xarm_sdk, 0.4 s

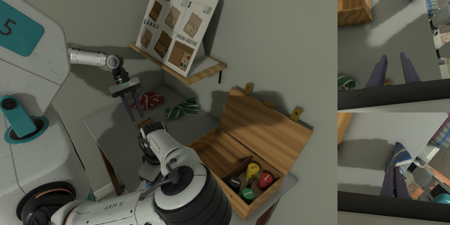R 331 -162 138, 0 0 -100, -90 -44 0, 3. L 439 190 160, 0 -50 -87, -100 -1 0, 35. Base. Camera 143 -538 818, 41 65 -64, 82 -58 -5
right.set_servo_cartesian([330.7, -162.0, 137.6, 179.8, 0.1, -64.1])
right.set_gripper_position(21)
left.set_servo_cartesian([438.8, 189.8, 160.3, 179.8, -29.9, -89.5])
left.set_gripper_position(231)
base.move(0.0, 0.0, 0.0)

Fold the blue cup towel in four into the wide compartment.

right.set_servo_cartesian([363.4, -147.2, 117.3, 180.0, 0.1, -65.0])
right.set_gripper_position(0)
